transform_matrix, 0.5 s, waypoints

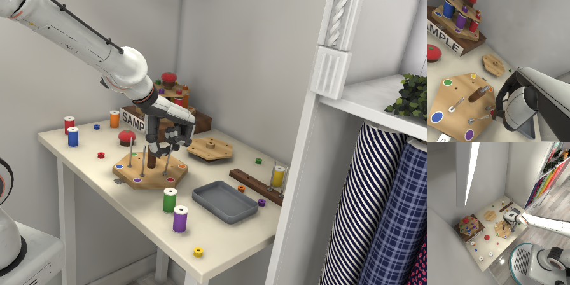R 509 -178 78, 1 -10 -100, 91 -41 5, 0, tips 24 57 154, 27 71 155, 10 63 91, -14 60 82, -31 59 74. Camera -412 -619 587, 86 30 -41, 37 -92 12
matrix: 0.413 0.911 0.006 0.509 0.907 -0.411 -0.097 -0.178 -0.086 0.045 -0.995 0.078; gripper: 0.000; thumb: 0.024 0.057 0.154; index: 0.027 0.071 0.155; middle: 0.010 0.063 0.091; ring: -0.014 0.060 0.082; little: -0.031 0.059 0.074

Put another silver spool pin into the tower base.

matrix: 0.413 0.911 0.006 0.507 0.907 -0.411 -0.097 -0.176 -0.086 0.045 -0.995 0.066; thumb: 0.029 0.081 0.140; index: 0.032 0.051 0.141; middle: 0.010 0.064 0.089; ring: -0.014 0.061 0.079; little: -0.031 0.059 0.073
